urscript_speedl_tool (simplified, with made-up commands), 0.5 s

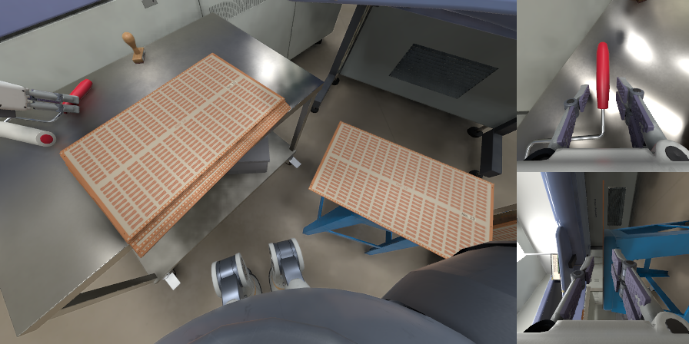R 489 519 -75, 30 0 95, 0 100 0, 30. L -542 360 363, 7 79 61, 97 9 -23, 45. Camera 970, 0 92 39, 100 0 0

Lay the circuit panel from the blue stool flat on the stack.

right: speedl(in_tool([0.020, 0.000, 0.092, 0.00, 0.00, 0.00]), a=5)
right: rq_move(221)
left: speedl(in_tool([0.040, -0.006, -0.130, 0.01, -0.01, 0.01]), a=5)
left: rq_move(117)
